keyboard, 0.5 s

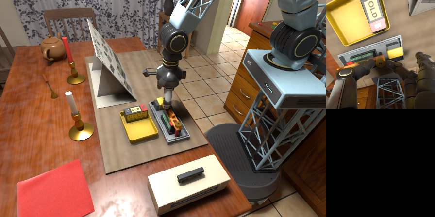R 51 542 632, 0 100 1, -1 -1 100, 29, tips 0 -28 176, 30 101 174, 0 25 178, -30 98 175. Camera 648, 5 68 73, 100 -7 0

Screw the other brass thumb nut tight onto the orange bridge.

> q54 z2 index 0 22 -16 ring 0 26 -16
